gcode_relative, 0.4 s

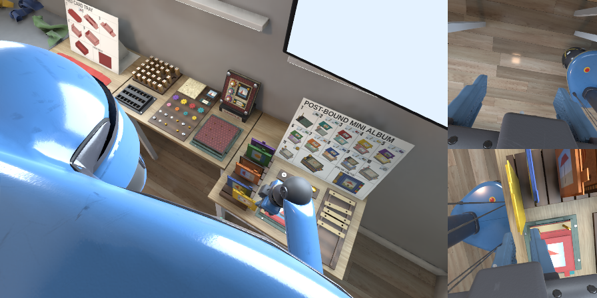R 321 29 191, 0 27 -96, 100 2 0, 23. L 258 698 200, 0 0 -100, 0 -100 0, 94. Base. Camera 85 35 938, 40 25 -88, 54 -84 0

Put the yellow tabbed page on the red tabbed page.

T1 G91 G1 X-0.1 Y2.5 Z-5.7 A0.0 B0.0 C-0.5 S23.0
